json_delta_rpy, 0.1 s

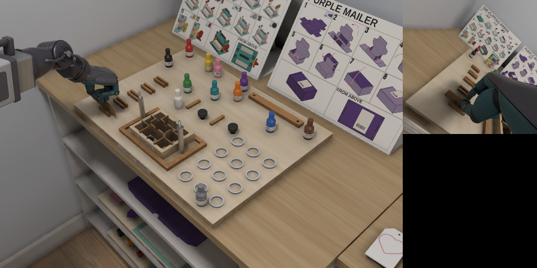R 549 347 70, 0 0 -100, 96 29 0, 0, tips 21 42 121, 21 58 122, 5 29 74, -9 31 82, -18 33 72. Base. Camera 372 -724 868, 30 68 -67, 91 -42 -3

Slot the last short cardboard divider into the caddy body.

{"arm": {"position": {"x": -0.9, "y": -0.1, "z": 4.2}, "thumb": {"thumb_x": 0.0, "thumb_y": 1.7, "thumb_z": 0.2}, "index": {"index_x": 1.0, "index_y": -0.8, "index_z": 0.7}}}
